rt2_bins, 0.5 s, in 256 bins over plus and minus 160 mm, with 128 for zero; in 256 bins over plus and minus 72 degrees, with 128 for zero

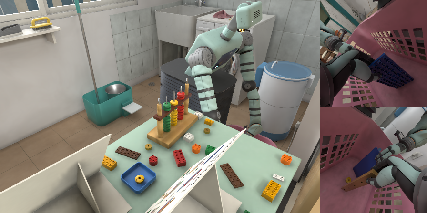R 410 -117 209, -1 12 -99, -9 99 12, 7, tips 12 28 104, 19 47 105, 4 48 105. L 403 -6 207, -1 -8 -100, 26 96 -8, 19, tips 13 -24 104, 20 -55 105, 5 -55 105. Base. Camera 803 -1154 1320, -60 58 -55, 71 70 -3

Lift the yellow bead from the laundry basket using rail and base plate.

0 128 128 128 128 128 128 255 128 128 128 128 128 128 128 128 128 128 131 128 131 128 135 196 128 128 128 128 128 128 128 128 128 128 128 128
